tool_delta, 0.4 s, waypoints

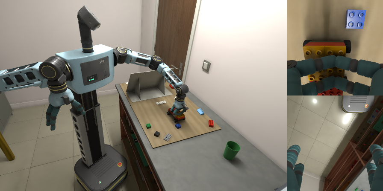R -303 449 521, 0 100 0, 65 0 76, 112, tips 19 -66 131, 19 66 131, -19 66 131, -19 -66 131. L 291 770 966, 0 100 0, -90 0 -44, 0, tips 19 6 106, 19 -4 108, -19 -5 108, -19 5 107. Base. Camera 1702, 2 53 85, 100 -4 0

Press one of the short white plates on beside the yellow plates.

R500499500m500500500 L499500490500500499500t500494496i500511489m500512487r500488489 B500500500
